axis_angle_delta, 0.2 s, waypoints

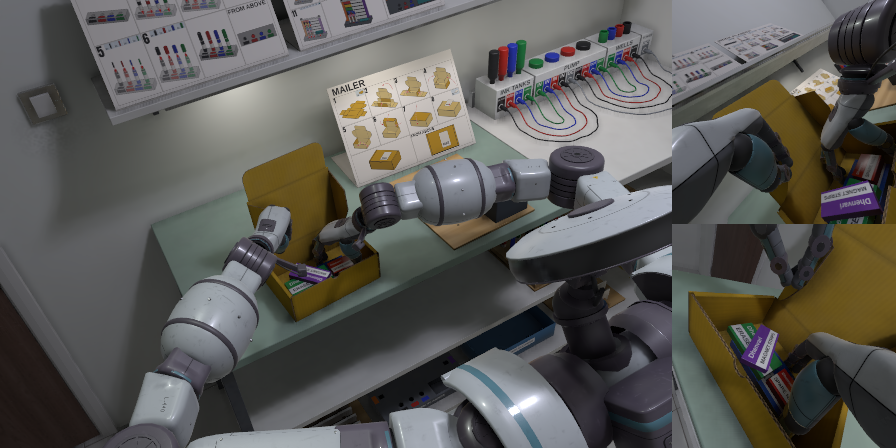R 786 116 823, 1 0 -100, 87 50 1, 107, tips 21 -6 154, 30 122 154, 6 122 155. L 810 242 961, 49 -22 -85, -69 50 -52, 0, tips 21 -50 152, 30 -65 154, 6 -63 154. Base. Camera -228 524 1879, 71 -29 -64, -46 -88 -11

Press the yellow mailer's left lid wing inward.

right position: 0.2 -0.1 3.1; rotation: -0.38 0.92 0.06 1.9; gripper: 10.9; thumb: 0.0 0.0 0.0; index: 0.0 0.1 0.0; middle: 0.0 0.3 0.1
left position: -6.5 1.9 2.1; rotation: 0.24 0.88 0.41 10.8; thumb: 0.1 -0.2 0.0; index: 0.0 0.3 0.0; middle: 0.0 0.0 0.0
base: 0.0 -0.1 0.0
